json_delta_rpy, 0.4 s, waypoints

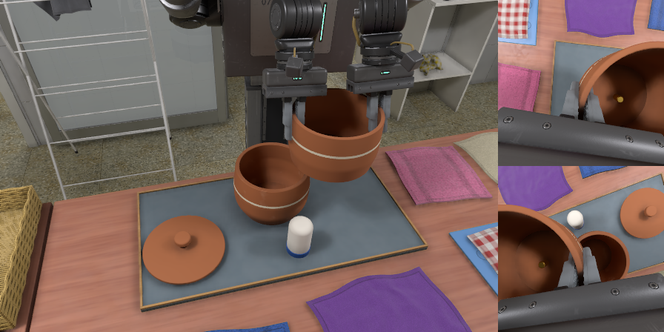R 501 -55 1130, 37 -1 -93, 4 -100 2, 9. L 497 112 1133, 34 7 -94, 4 -100 -5, 9. Base. Camera 1073 -184 1572, -74 6 -67, 8 100 0

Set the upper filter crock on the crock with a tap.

{"right": {"position": {"x": -22.2, "y": -85.2, "z": -3.0}, "rotation": {"roll": -0.6, "pitch": 0.4, "yaw": -0.6}, "grip": 0.00}, "left": {"position": {"x": -23.8, "y": -83.5, "z": -0.8}, "rotation": {"roll": -1.3, "pitch": -0.6, "yaw": -0.6}, "grip": 0.00}}
